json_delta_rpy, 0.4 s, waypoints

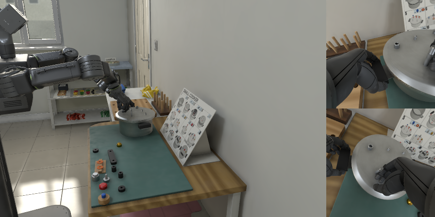R 554 -31 133, -17 30 -94, 83 -47 -30, 9, tips 13 28 104, 20 51 106, 6 50 105, -8 34 55, -18 33 50. L 607 53 95, 2 -49 -87, -100 -4 0, 57, tips 6 -16 103, 14 -85 103, 0 -86 104, -13 -75 102, -23 -72 92. Base. Camera 184 -1386 624, 40 86 -33, 91 -42 0

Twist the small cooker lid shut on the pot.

{"right": {"position": {"x": -8.2, "y": -6.8, "z": 2.0}, "rotation": {"roll": 0.2, "pitch": 0.3, "yaw": 1.6}, "grip": 0.25, "thumb": {"thumb_x": 0.0, "thumb_y": -0.1, "thumb_z": 0.0}, "index": {"index_x": 11.5, "index_y": 17.0, "index_z": 1.6}, "middle": {"middle_x": -1.0, "middle_y": 3.4, "middle_z": 1.2}, "ring": {"ring_x": -0.1, "ring_y": 0.3, "ring_z": 0.3}, "little": {"little_x": 0.7, "little_y": 0.1, "little_z": -0.5}}, "left": {"position": {"x": 2.4, "y": -0.5, "z": -2.2}, "rotation": {"roll": -0.8, "pitch": 0.1, "yaw": -1.9}, "grip": 0.52, "thumb": {"thumb_x": 9.4, "thumb_y": -33.4, "thumb_z": -10.7}, "index": {"index_x": 2.6, "index_y": 30.6, "index_z": 0.2}, "middle": {"middle_x": 2.6, "middle_y": 21.7, "middle_z": -0.9}, "ring": {"ring_x": 2.9, "ring_y": 4.7, "ring_z": 0.1}, "little": {"little_x": 0.0, "little_y": -0.1, "little_z": 0.0}}, "base": {"forward": 0.0, "left": 0.2, "turn_left": 0.0}}
